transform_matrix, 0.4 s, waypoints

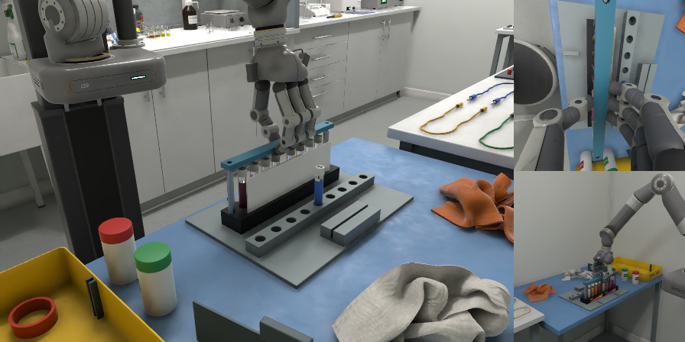R 547 230 142, 16 2 -99, 97 17 16, 19, tips 0 -20 175, 30 22 178, 0 22 177, -30 22 178. Camera 1157 -250 435, -75 51 -42, 57 82 -2
matrix: -0.168 0.973 0.156 0.547 0.986 0.167 0.022 0.230 -0.004 0.158 -0.987 0.142; gripper: 0.019; thumb: 0.000 -0.020 0.175; index: 0.030 0.022 0.178; middle: 0.000 0.022 0.177; ring: -0.030 0.022 0.178

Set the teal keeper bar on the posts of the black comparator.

matrix: -0.168 0.973 0.157 0.547 0.986 0.167 0.023 0.230 -0.004 0.158 -0.987 0.132; gripper: 0.004; thumb: 0.000 -0.004 0.168; index: 0.030 0.013 0.175; middle: 0.000 0.014 0.175; ring: -0.030 0.013 0.175
